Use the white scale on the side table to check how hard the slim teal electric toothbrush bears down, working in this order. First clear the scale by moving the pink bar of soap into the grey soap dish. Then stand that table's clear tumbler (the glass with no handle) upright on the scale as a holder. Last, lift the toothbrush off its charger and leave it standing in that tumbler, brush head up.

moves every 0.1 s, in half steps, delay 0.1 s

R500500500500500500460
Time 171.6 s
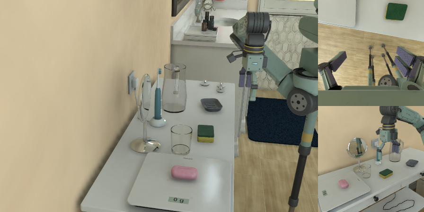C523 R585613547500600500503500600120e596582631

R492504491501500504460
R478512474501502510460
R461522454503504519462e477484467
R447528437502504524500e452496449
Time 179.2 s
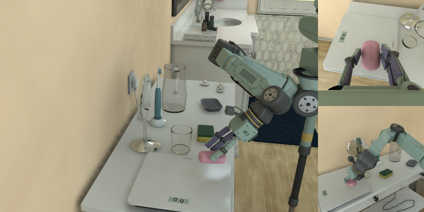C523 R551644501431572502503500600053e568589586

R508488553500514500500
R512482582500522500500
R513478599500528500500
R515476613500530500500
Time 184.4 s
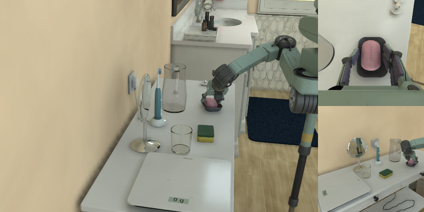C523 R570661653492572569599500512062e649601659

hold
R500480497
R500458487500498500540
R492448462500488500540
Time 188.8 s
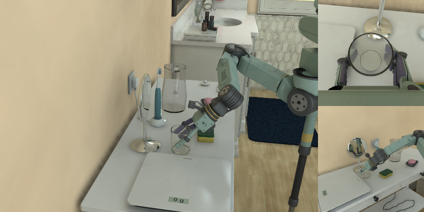C523 R527660550430571506508500600075e587605635

hold
hold
R500484500
R500468500
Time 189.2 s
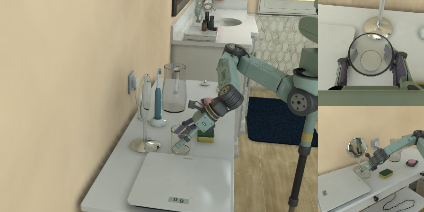C523 R527659550430571505508500600075e587604635

R500454500
R500448500
R500456500
R502470499
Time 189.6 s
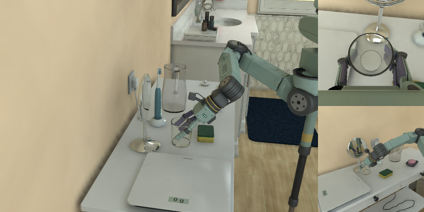C523 R527650550430571506508500600075e589600635

R500486500
R500494500
hold
hold
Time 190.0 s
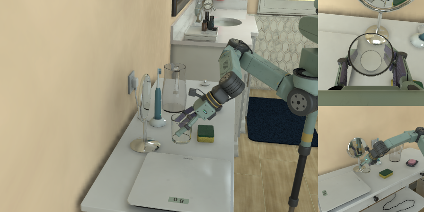C523 R527648550430571506508500600075e589599635

R500498479500496500500
R498498454500492500500
R499500428500486500500
R499500409500482500500e453492445
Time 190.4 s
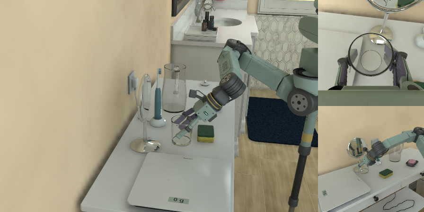C523 R526648544430571503504500600075e587599632

R500498398498480501500e451492436
R499498396498480501500
R499498393500480500500
R499498393500480500500
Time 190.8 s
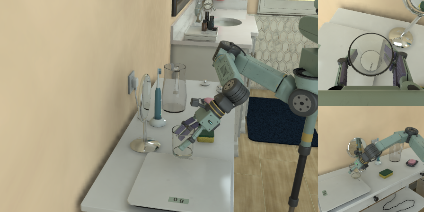C523 R526648524430571493490500600075e577598620

R500498395500480500500
R500500401498480501500
R499510425498482501500
R500520453500486500500
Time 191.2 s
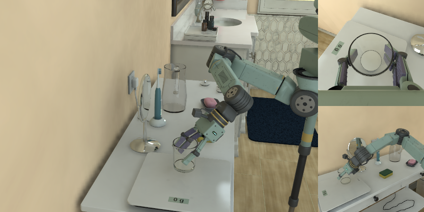C523 R526649501431571483475500597075e567599601

R499522480500490500500
R501518492
R501514502
R501510502
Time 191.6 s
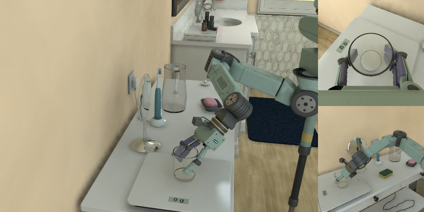C523 R526653498432571480471500596075e566602600

hold
R500502500
hold
hold
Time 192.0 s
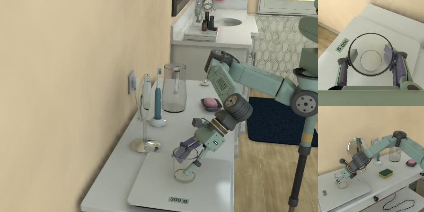C523 R526654498432571480471500596075e566602600

R500498500
hold
hold
hold
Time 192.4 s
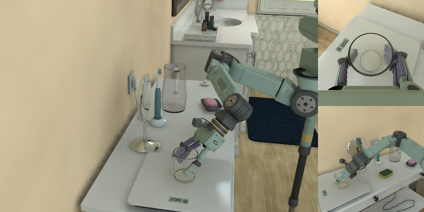C523 R526654498432571480471500596075e566602600

R500500500500500500515
hold
hold
hold
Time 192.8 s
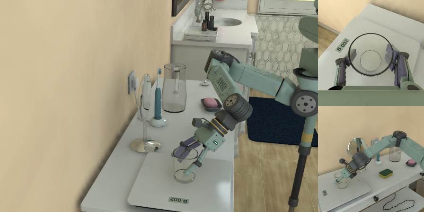C523 R526654498432571480471500596089e566602600

hold
hold
hold
hold
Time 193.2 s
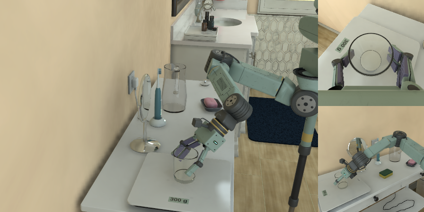C523 R526654498432571480471500596091e566602600

R508478504500500500512
R518454506
R527430511
R532420520500502500460e510492521
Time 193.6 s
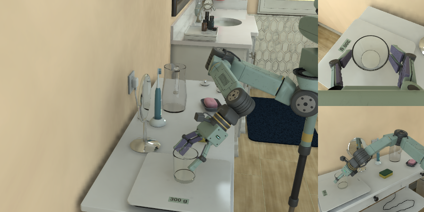C523 R530646499432571480471500596102e568598602

R533428548498504501460e516504544
R529446580500506503460e531502568
R521462603501506504460e548498591
R518474614500508503463
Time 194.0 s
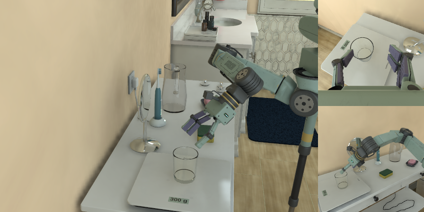C523 R536633514430569482474500597082e574598615

R510482614498510504500
R507484617498510504500
R499482613500508503500
R492482614501508504500
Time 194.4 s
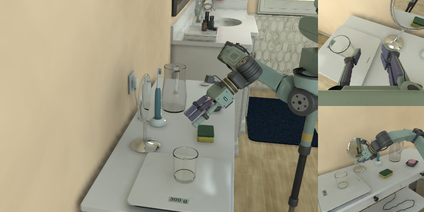C523 R537629537427567485480500598054e588603635

R487482618501510504500
R483482616500510503500
R482482615500510503500
R479482615501510504500
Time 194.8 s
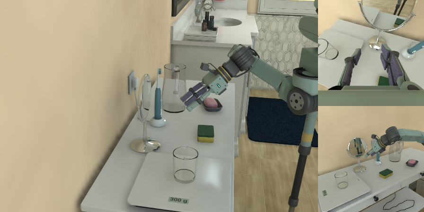C523 R534626558425565489485500599054e601609647

R482484612501508504500
R482488612501508504500
R482494612501510504500
R481496613500510506500
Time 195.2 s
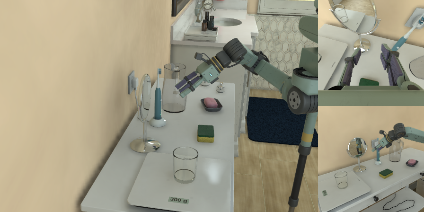C523 R529623585422563494492500600054e621620659

R482498612498508504500
R485498599500508503500
R488500576
R493500548501504502500
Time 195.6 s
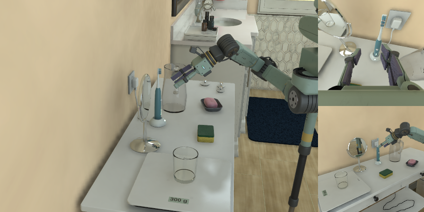C523 R525622605421561498497500600054e632627662

R495500525
R498500510501502502500
hold
hold
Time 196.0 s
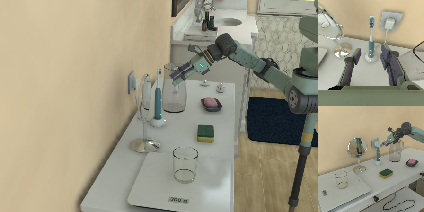C523 R525622609420560499498500600054e633628662

R500500500
hold
hold
R483510501
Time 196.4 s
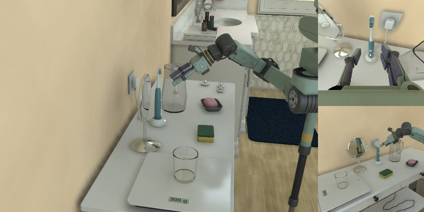C523 R525622609420560499498500600054e634628662

R462522501
R442534499
R432538500
R438536500
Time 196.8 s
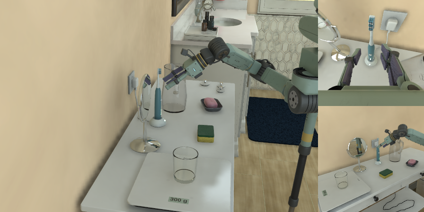C523 R514629609420561499498500600054e626630661

R449528501498500501460
R464520501498500501460
R474514501500500500460
R486508499501500502463
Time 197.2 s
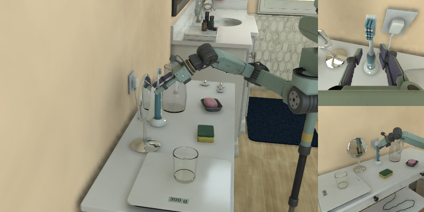C523 R505633609420561498498500600038e621633659

hold
R502500499500500500500
hold
R500500500
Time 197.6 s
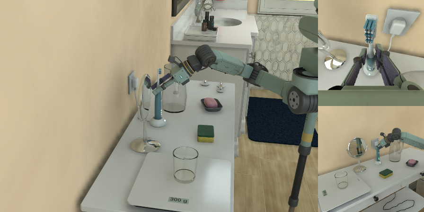C523 R505634609420560499498500600023e621633659

R500498500
R500482500
R500464500
R500448500
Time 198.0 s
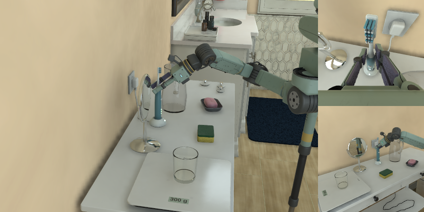C523 R505632609420560498498500600022e620632659

R500442500
R500452500
R500466500
R500482500
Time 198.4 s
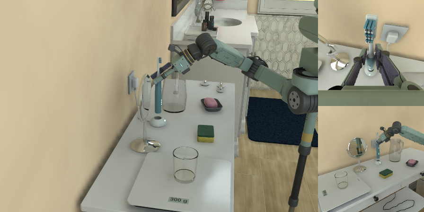C523 R505621609420560499498500600022e618625658

hold
hold
hold
R516496484500498500500
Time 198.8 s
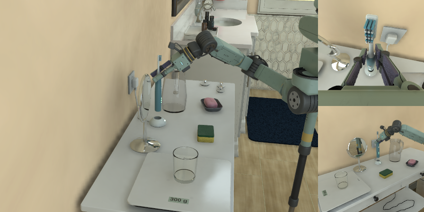C523 R505620609420560499498500600022e618624658

R535492467500496500500
R555486448500492500500
R569484436500490500500
R576482428500490500500
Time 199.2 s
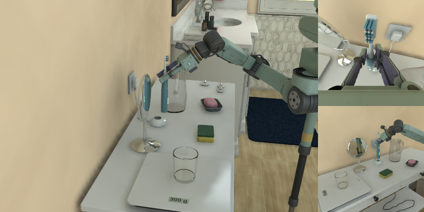C523 R513618601420560495494500600022e620623659

R576480423500488500500
R568480416499488498500
R562478409499486498500
R542478401500486500500
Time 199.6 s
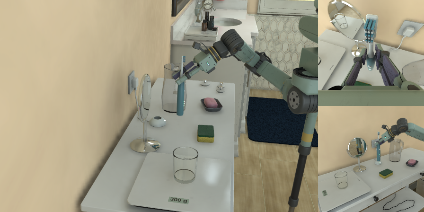C523 R529614585421560489486500599022e622619659

R526478397502486499500
R508478391502488499500
R495476392500488500500
R488476393498488501500
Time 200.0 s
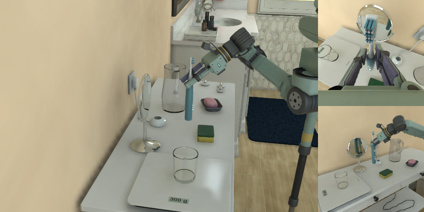C523 R534609563422561483477499597022e611609653

R486478394498488501500
R485478389498488501500
R485482392500488500500
R486486391500488500500
